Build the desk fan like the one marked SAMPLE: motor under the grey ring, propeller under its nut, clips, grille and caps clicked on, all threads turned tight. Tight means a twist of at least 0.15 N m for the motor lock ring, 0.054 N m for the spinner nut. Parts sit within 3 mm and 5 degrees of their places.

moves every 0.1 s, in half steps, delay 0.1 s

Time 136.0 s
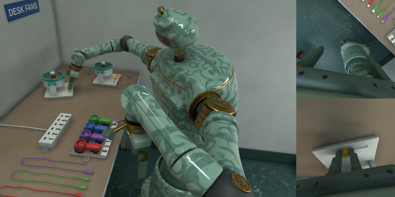C530 R388668556466594492525500403021e475597571 L498624370499600500464499593110e542585315

R500496500
hold
hold
hold
R502496500500500500515
hold
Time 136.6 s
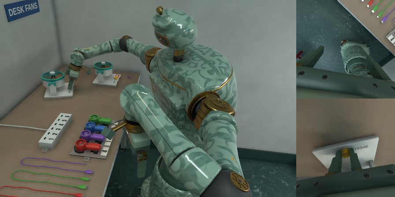C530 R388668556468594492525500403021e475597571 L497624370499600500464500593110e542585315

hold
hold
R500498500
R502480500
R504458501
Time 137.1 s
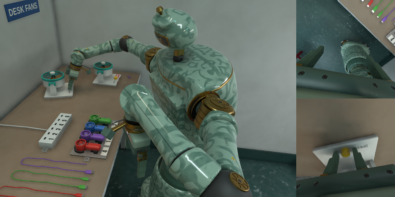C530 R388666556468594492525500403036e475597571 L497624370499600500464500593110e542585315

R507434503503500491500
R509416505505500483500
R507404503508500474500
R507396503509500470500
R504400501509500470500
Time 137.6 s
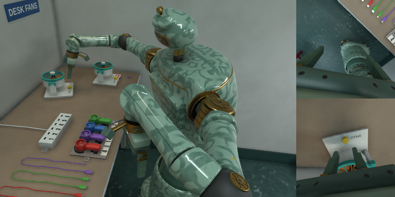C530 R390644557483599496525500403036e470593568 L497624370499600500464500593110e542585315

R504410501508500474500
R502430500506500479500
R502452500504500485500
R502474500503500491500
R502490502
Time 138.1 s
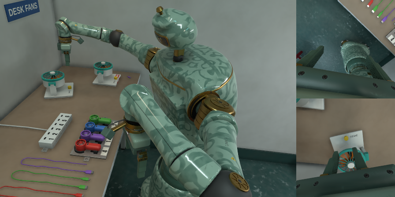C530 R391628557500600500525500403036e462586560 L497624370499600500464500593110e542585315

hold
hold
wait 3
R500502500
hold
hold
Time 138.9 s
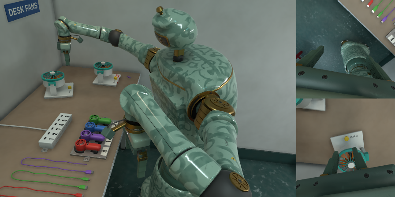C530 R391628557500600500525500403036e461586560 L497624370499600500464500593110e542585315

hold
hold
hold
hold
hold
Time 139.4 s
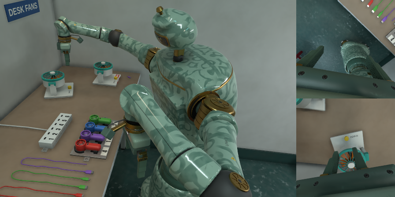C530 R391628557500600500525500403036e461586560 L497624370499600500464500593110e542585315

hold
hold
hold
hold
hold
